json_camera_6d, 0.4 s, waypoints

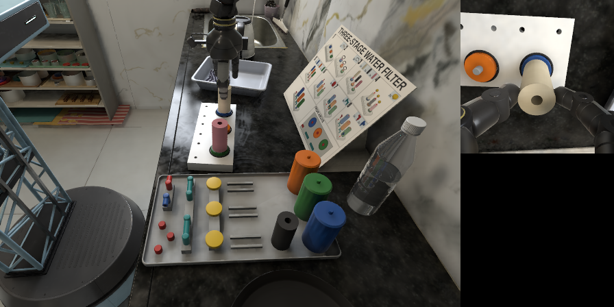R -18 -209 785, -2 71 70, 5 -70 71, 36, tips 0 -32 175, 30 99 175, 0 28 178, -30 95 176. Base. Camera 516, 3 -72 -69
{"arm": {"position": [-0.018, -0.209, 0.785], "rotation": [-0.999, -0.046, 0.024, 0.050, -0.700, 0.713], "gripper": 0.036, "thumb": [0.000, -0.032, 0.175], "index": [0.030, 0.099, 0.175], "middle": [0.000, 0.028, 0.178], "ring": [-0.030, 0.095, 0.176]}, "base": [0.000, 0.000, 0.000]}

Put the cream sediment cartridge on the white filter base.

{"arm": {"position": [-0.018, -0.211, 0.784], "rotation": [-0.999, -0.046, 0.025, 0.050, -0.700, 0.713], "gripper": 0.039, "thumb": [0.000, -0.034, 0.176], "index": [0.030, 0.099, 0.175], "middle": [0.000, 0.029, 0.177], "ring": [-0.030, 0.095, 0.176]}, "base": [0.000, 0.000, 0.000]}
